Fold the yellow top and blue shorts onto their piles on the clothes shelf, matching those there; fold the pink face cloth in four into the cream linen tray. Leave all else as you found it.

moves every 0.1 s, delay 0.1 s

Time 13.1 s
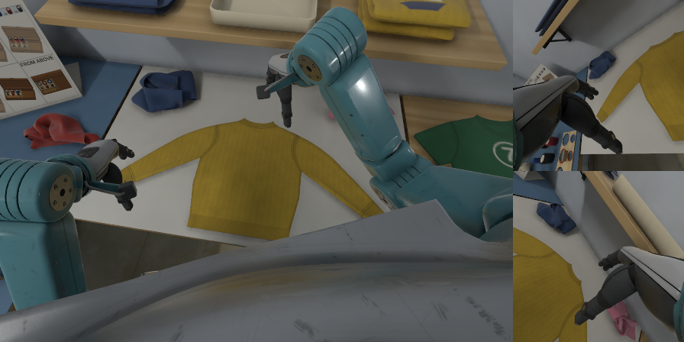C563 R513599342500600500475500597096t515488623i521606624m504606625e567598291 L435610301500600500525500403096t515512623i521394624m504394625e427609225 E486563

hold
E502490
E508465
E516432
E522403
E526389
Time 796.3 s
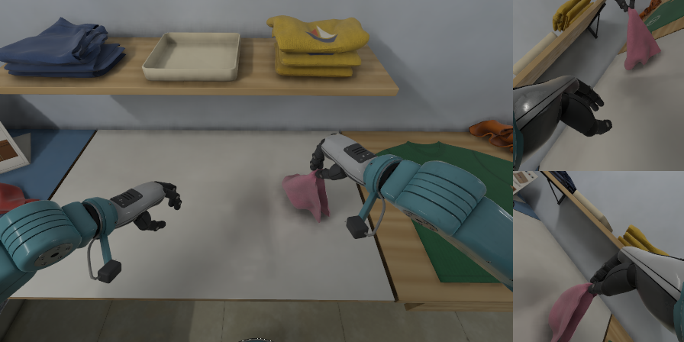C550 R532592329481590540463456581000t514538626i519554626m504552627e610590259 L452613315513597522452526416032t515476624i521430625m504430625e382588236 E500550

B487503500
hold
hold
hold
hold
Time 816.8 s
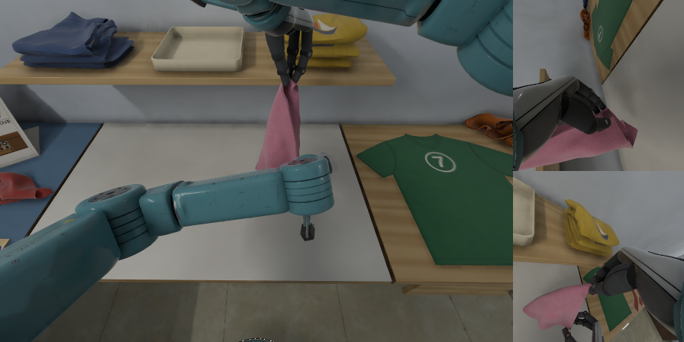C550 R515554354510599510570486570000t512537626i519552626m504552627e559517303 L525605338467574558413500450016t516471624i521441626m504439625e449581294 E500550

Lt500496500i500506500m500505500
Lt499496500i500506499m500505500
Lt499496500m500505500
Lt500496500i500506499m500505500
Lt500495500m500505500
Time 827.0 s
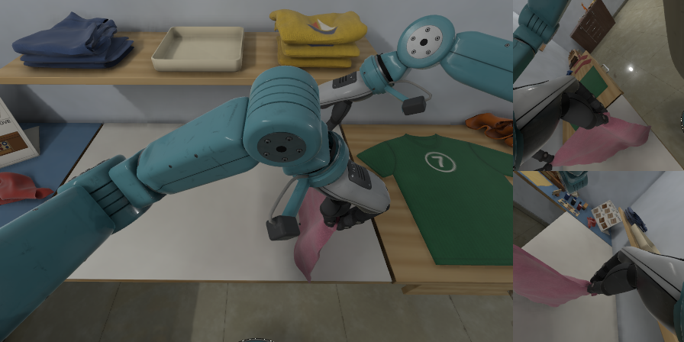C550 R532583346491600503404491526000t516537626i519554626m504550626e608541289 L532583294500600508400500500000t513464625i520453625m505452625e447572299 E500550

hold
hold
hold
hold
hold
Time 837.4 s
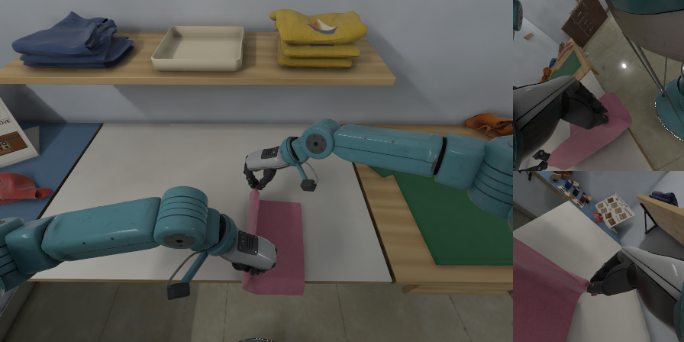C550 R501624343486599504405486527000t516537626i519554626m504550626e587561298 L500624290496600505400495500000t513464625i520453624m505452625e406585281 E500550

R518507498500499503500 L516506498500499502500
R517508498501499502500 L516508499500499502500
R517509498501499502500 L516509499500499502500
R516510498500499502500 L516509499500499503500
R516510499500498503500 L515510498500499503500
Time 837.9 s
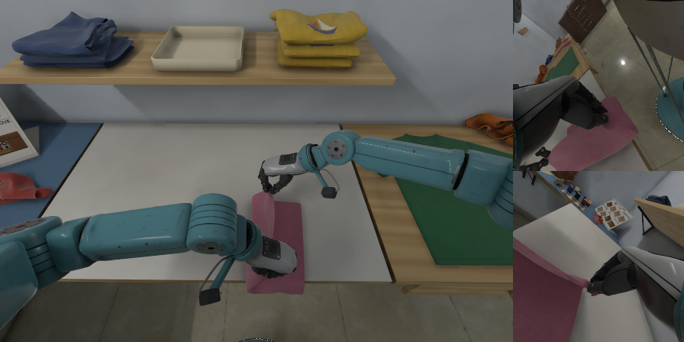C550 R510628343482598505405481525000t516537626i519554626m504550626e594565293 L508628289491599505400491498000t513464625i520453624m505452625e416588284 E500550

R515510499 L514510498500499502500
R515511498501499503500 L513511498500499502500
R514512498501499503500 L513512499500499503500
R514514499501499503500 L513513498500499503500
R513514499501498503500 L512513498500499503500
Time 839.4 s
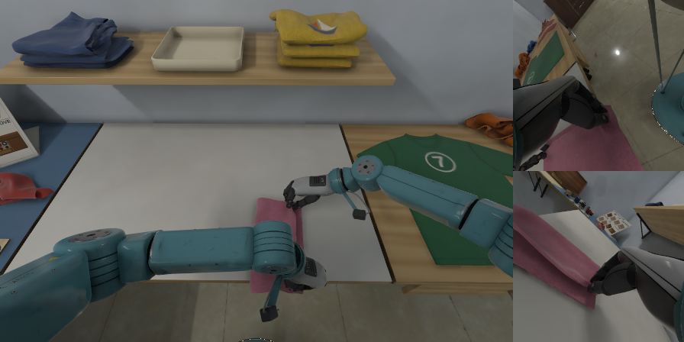C550 R526645341470595505406469517000t517538626i519554626m504550626e599580282 L522645287479598504402479494000t513464625i520453624m505452625e437595283 E500550

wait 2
R499500501 L499500501
R498500502 L498500503 B499498500
R496500504 L497500505 B496497500
R495499506 L495500506 B494495500
R494499508 L493500507 B493494499
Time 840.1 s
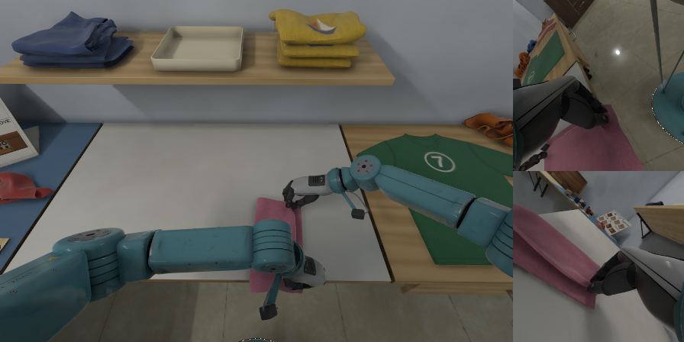C550 R525645341470595505406469517000t517538626i519554626m504550626e598580282 L522645288479598504402479493000t513464625i520453624m505452625e436594283 E500550

R492500510 L492500509 B491493499
R491501511500499500500 L491500511 B490492500
R490499511 L490500511 B489491500
R490499512 L490500512 B489491499
R490500512 L490500512 B488491499
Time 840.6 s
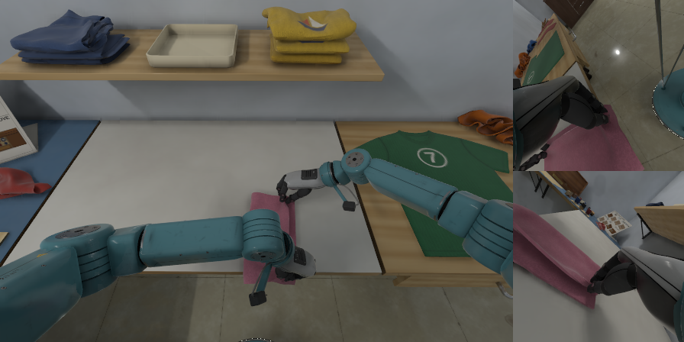C550 R521645347470595505406469516000t517538626i519554626m504550626e591581286 L517645293479598504402479493000t513464625i520453624m505452625e432593284 E500550

R489500512 L490500512 B489491499
R490500511 L490500511 B489491500
R491500510 L491500511 B490492500
R492500509 L492500509 B491493500
R493500508 L494500507 B493494499
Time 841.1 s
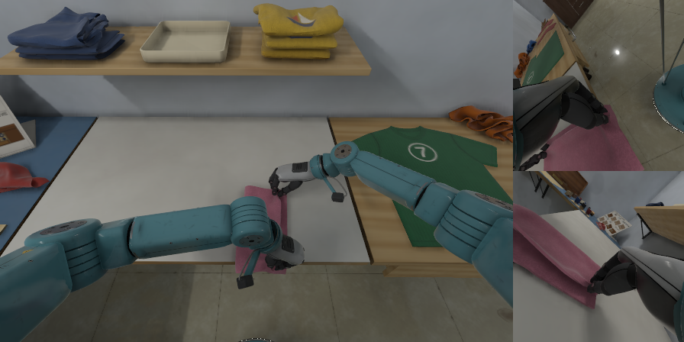C550 R515645353470595505406469516000t517538626i519554626m504550626e582581290 L512645299479598504402479493000t513464625i520453624m505452625e428591285 E500550

R495500506 L496500506 B495495499
R497500504 L497500504 B497497500
L498500502
hold
hold
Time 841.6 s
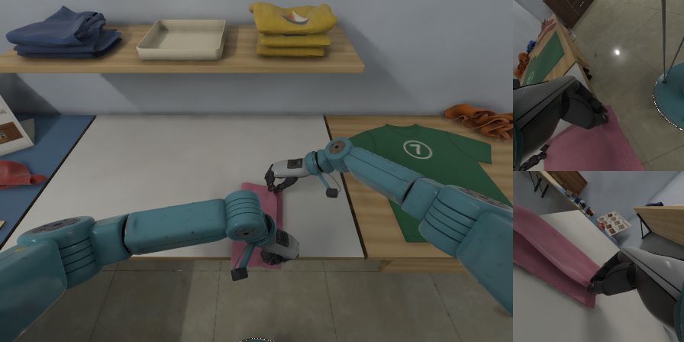C550 R513645355470595505406469516000t517538626i519554626m504550626e577580292 L510645302479598504402479493000t513464625i520453624m505452625e426590285 E500550

hold
hold
hold
L501500500t504476491
L502501500t504482494i500508497m499503498
L502501500t503496498i501493501m499491500
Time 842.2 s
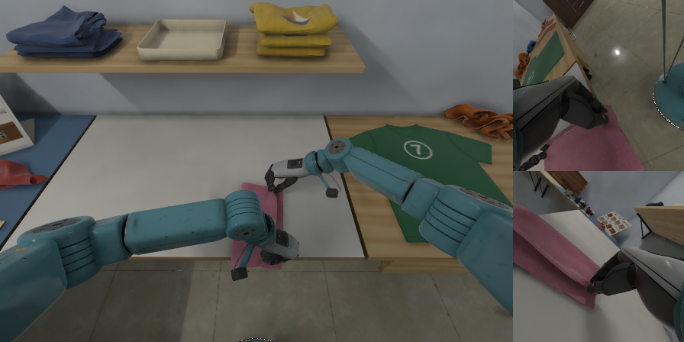C550 R513645355470595505406469516000t517538626i519554626m504550626e578580292 L510645302479598504402479493000t513464625i520453624m505452625e427590285 E500550

L502501500t502508499i501482502m499487500
Lt502511499i501481501m500483500
L502501500t501512500i501483499m500487500
L504501500t500506500i500493499m500493500
L506501500
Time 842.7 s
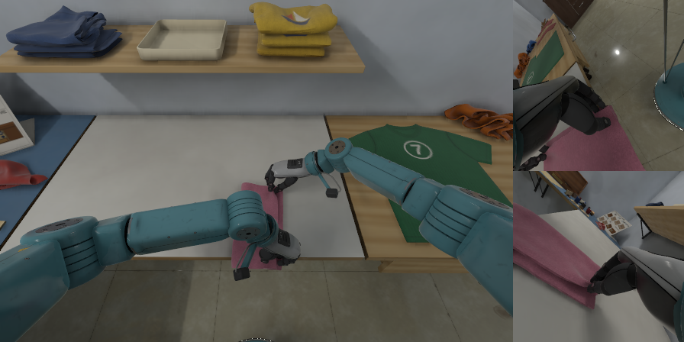C550 R513645355470595505406469516000t517538626i519554626m504550626e578580292 L511645302479598504402479493025t515473624i521434626m504434625e428590285 E500550

L507500500i500501500
L507500500
L507500500t500499500
L507501500
L507501500
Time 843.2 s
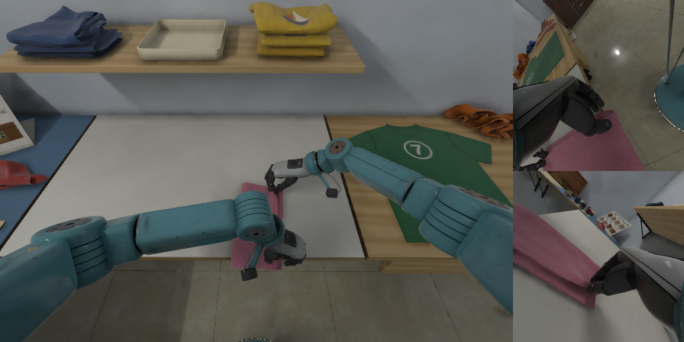C550 R513645355470595505406469516000t517538626i519554626m504550626e578580292 L514646302479598504402479493029t515475624i521432625m504432625e431591286 E500550

L507501501
L507500500
L507500500
hold
hold
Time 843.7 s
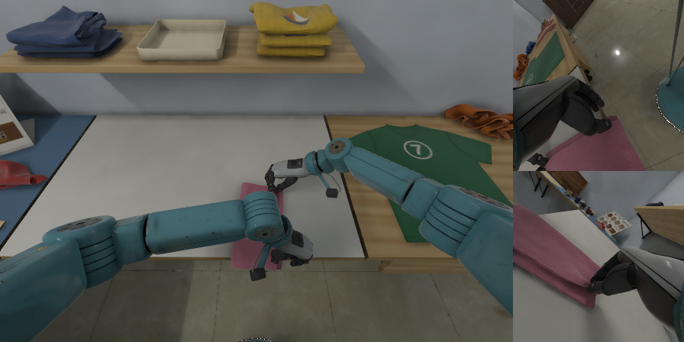C550 R513645355470595505406469516000t517538626i519554626m504550626e578580292 L518646302479598504402479493028t515475624i521432625m504432625e434591286 E500550

hold
L502495500t500507500i500493500m500493500
L504490499t500512500i500488500m500488500
L504486499t500517500i500484500m500484500
L503484498500500499500t500518500i500483500m500483500
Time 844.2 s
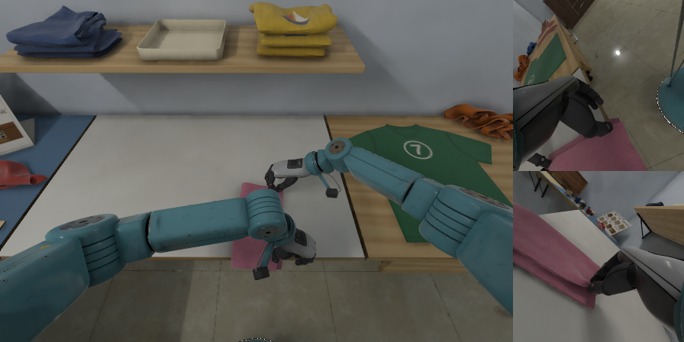C550 R513645355470595505406469516000t517538626i519554626m504550626e578580292 L519643302479598504402479493045t515483624i521423625m504423625e435590287 E500550

L501483498501498497500i500487500m500488500
L497484497502497495500i500493500m500493500
L492484496503495493500t500503500
L487484497504494492500
L484486497504493490500
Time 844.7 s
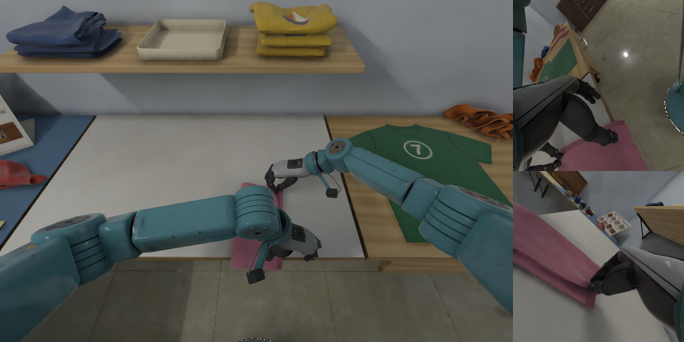C550 R513645355470595505406469516000t517538626i519554626m504550626e578580292 L518635300487599506402488487076t515499624i521408625m504408625e431590286 E500550

L482489497504493489500
L482494496505493489500
L483498497505493490500
L483500497505493489500
L483501498505493489500
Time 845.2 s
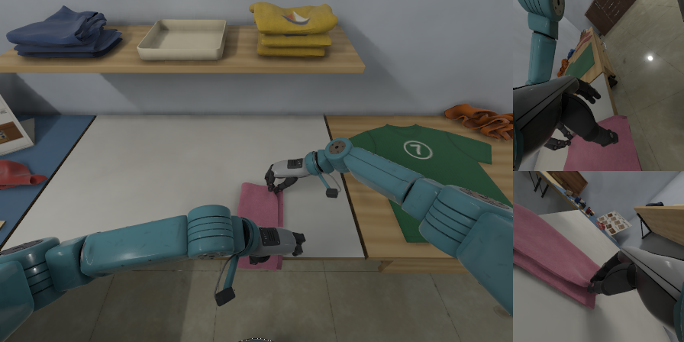C550 R513645355470595505406469516000t517538626i519554626m504550626e578580292 L510631299505599514404508475076t515499624i521408625m504408625e415593278 E500550

L483501498504493489500
L483500498504493489500
L483501497505493489500
L483501498505493490500
L483501498505492489500
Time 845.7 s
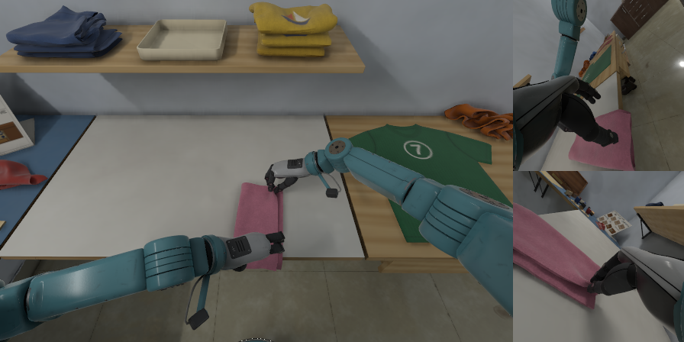C550 R513645355470595505406469516000t517538626i519554626m504550626e578580292 L502631298521595523411528465076t515499624i521408625m504408625e400596262 E500550

L483501498505492489500
L483502497505493489500
L484501498505493489500
L484501498505493489500
L484502498505493489500
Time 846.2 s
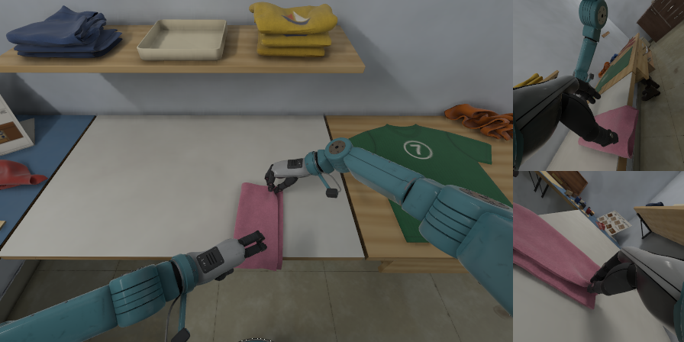C550 R513645355470595505406469516000t517538626i519554626m504550626e578580292 L493631298536586536425550456076t515499624i521408625m504408625e392596243 E500550

L485504498505492489500
L486506498505492490500
L487509498505493490500
L488511498504494491500
L490513498504494492500
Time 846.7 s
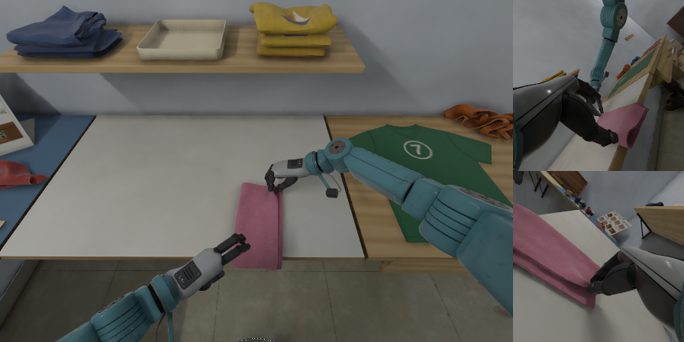C550 R513645355470595505406469516000t517538626i519554626m504550626e578580292 L486633297547574548442567453076t515499624i521408625m504408625e394598221 E500550

L491513499503494492500
L492512499503495493500
L493510499502496495500
L495508499502497496500
L496506499502497497500
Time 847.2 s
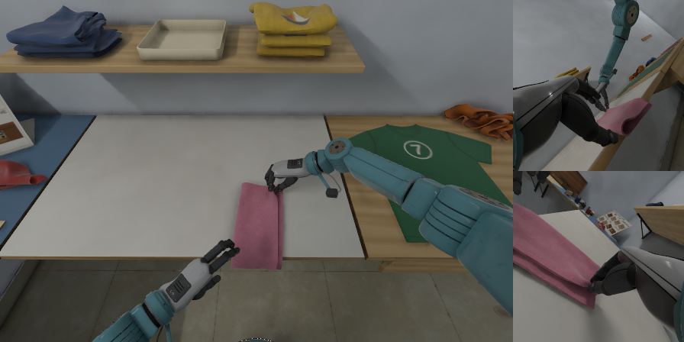C550 R513645355470595505406469516000t517538626i519554626m504550626e578580292 L482638297551566555454575452076t515499624i521408625m504408625e403601208 E500550

hold
L499501500
hold
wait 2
L500501500499500499500t500503500i500497500m500497500
L501504500499499498500
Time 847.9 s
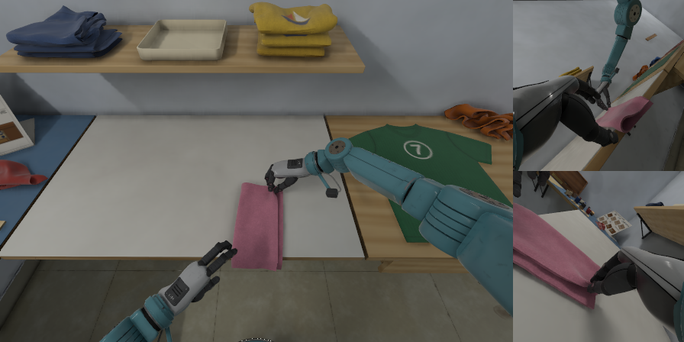C550 R513645355470595505406469516000t517538626i519554626m504550626e578580292 L481640296551564557457577452077t515499624i521408625m504408625e406602205 E500550

L501506500499498496500
L502507500498498496500
L502509501498498495500
L504510501498497494500
L504511502497497494500
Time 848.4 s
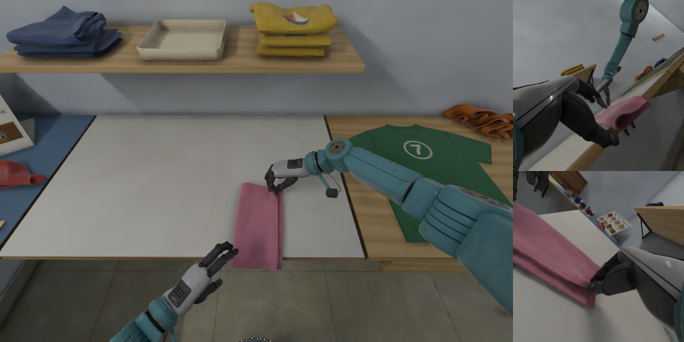C550 R513645355470595505406469516000t517538626i519554626m504550626e578580292 L482643297554562557465578449082t515502624i521405625m504405625e409603204 E500550

L505511502497497494500
L506511503498497495500e519507499
L507511505498497495500
L509510508498497496500
L511509512498498496500
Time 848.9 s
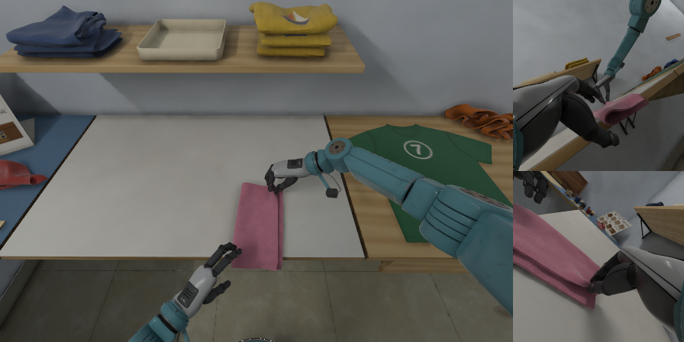C550 R513645355470595505406469516000t517538626i519554626m504550626e578580292 L485649299557559558476579444082t515502624i521405625m504405625e418607204 E500550

L510506514
L508503515499499499500
L506500515
L505500514
L503499512
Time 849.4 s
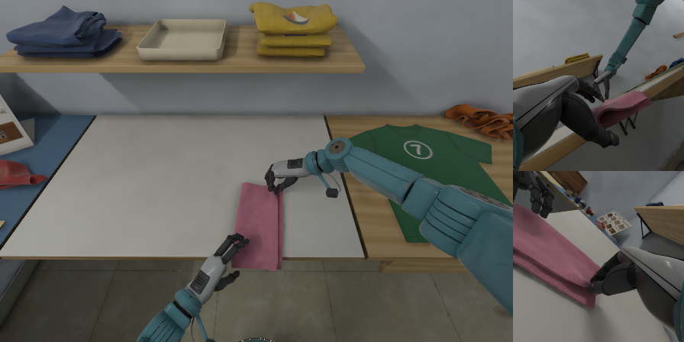C550 R513645355470595505406469516000t517538626i519554626m504550626e578580292 L490651306558558558479579442082t515502624i521405625m504405625e424610210 E500550

L502500508
L501500504
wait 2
Lt500496500i500503500m500503500
L499499499t500494500i500505500m500505500
L499499498t500494500i500505500m500505500
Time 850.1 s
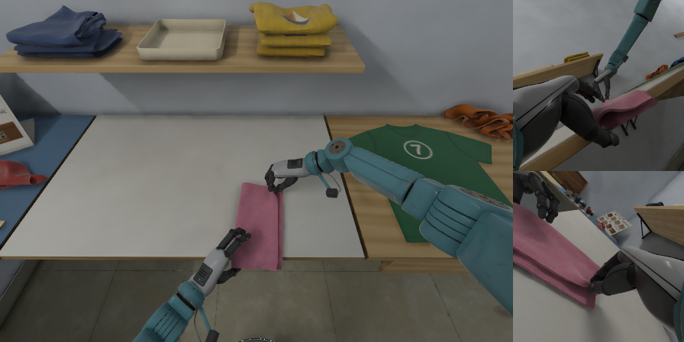C550 R513645355470595505406469516000t517538626i519554626m504550626e578580292 L490651309558558558479579442081t515501624i521406625m504405625e425611213 E500550

L499499498t500494500i500505500m500505500
L500499498t500494500i500505500m500505500
L500499498t500494500i500505500m500505500
L500499498t500495500i500505500m500505500
L499498498t500495500i500505500m500505500
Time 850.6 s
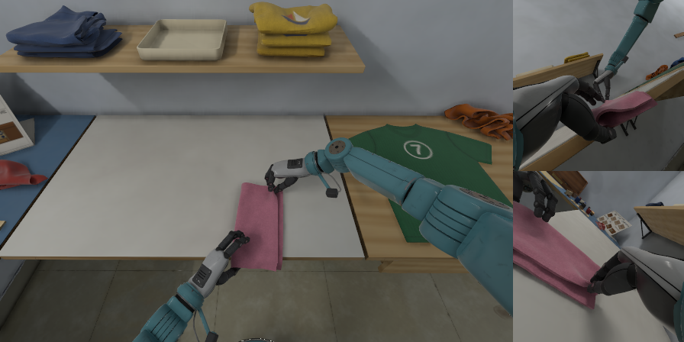C550 R513645355470595505406469516000t517538626i519554626m504550626e578580292 L490650308557558558479579442063t515492624i521414625m504414625e424611212 E500550

L499498498t500496500i500505500m500505500
L500498498t500496500i500505500m500505500
L500499498t500496500i500505500m500505500
L500499498t500496500i500505500m500505500
L500499498t500496500i500505500m500505500
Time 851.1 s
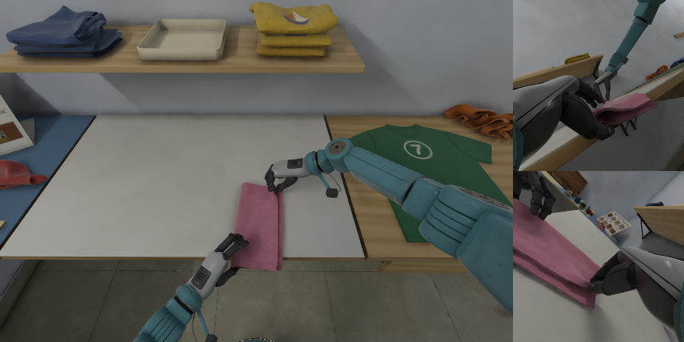C550 R513645355470595505406469516000t517538626i519554626m504550626e578580292 L490650307557558558479579442049t515485624i521422625m504422625e424610211 E500550

L500499498t500496500i500505500m500505500
L499499498t500496500i500505500m500505500
L499498498t500496500i500505500m500505500
Lt500496500i500505500m500505500
L500499499t500496500i500505500m500505500
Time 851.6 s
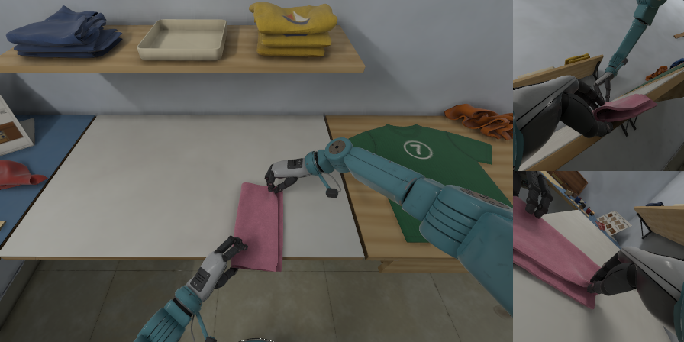C550 R513645355470595505406469516000t517538626i519554626m504550626e578580292 L490649306557558558479579442035t515480624i521430625m504430625e423610210 E500550

L500499498t500496500i500505500m500505500
L499499498t500496500i500505500m500505500
L499499498t500496500i500505500m500505500
L500499498t500496500i500505500m500505500
L500498498t500496500i500505500m500505500
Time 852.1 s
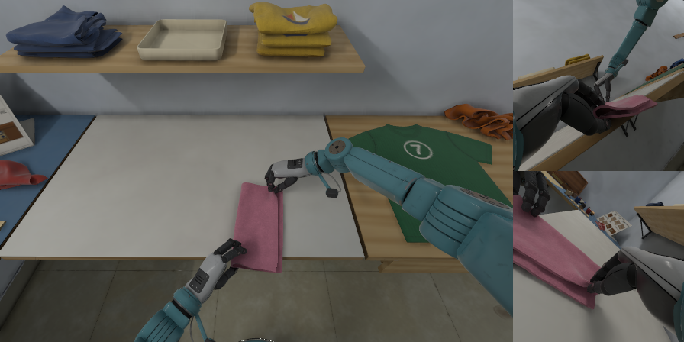C550 R513645355470595505406469516000t517538626i519554626m504550626e578580292 L489648305557558558479579442023t515474624i521437625m504437625e423610209 E500550

Lt500496500i500505500m500505500
L499499498t500495500i500506500m500505500
L500499498t500495500i500506500m500506500
L500499498t500495500i500506500m500506500
L500499498t500495500i500506499m500506499
